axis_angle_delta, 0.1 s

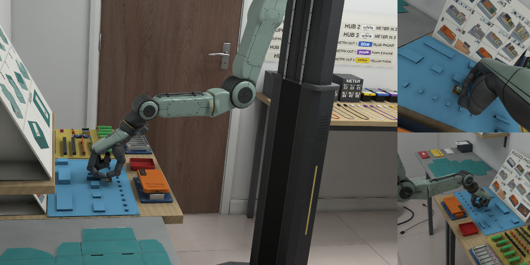R 635 -42 18, 2 12 -99, 93 -37 -3, 0, tips 22 45 129, 25 67 131, 8 53 76, -14 51 68. Camera 1319 1510 705, -53 -80 -29, -85 53 9

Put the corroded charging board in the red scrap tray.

position: -1.4 -0.8 0.8; rotation: 0.00 0.00 1.00 3.5; gripper: 0.0; thumb: 0.1 0.6 -0.3; index: 0.1 -0.5 -0.2; middle: 0.0 0.0 0.0; ring: 0.0 0.0 0.0
